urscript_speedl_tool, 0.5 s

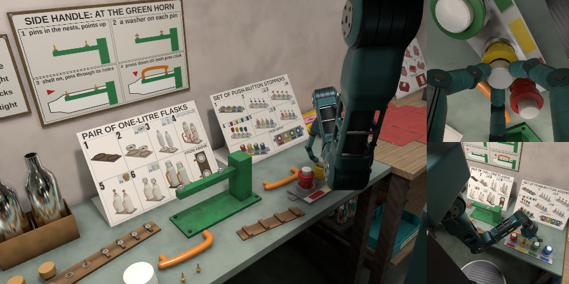R 336 555 965, 0 100 0, -46 0 -89, 24, tips 0 -18 152, 20 11 152, -18 10 152. Base. Camera 1391, -2 44 90, 100 5 0

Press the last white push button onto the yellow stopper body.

speedl(in_tool([-0.001, 0.000, 0.028, 0.00, 0.00, 0.00]), a=5)
rq_move(239)
set_thumb([0.000, 0.009, -0.007])
set_index([-0.012, -0.006, -0.009])
set_middle([0.012, -0.006, -0.012])
set_base([0.000, 0.000, 0.000])
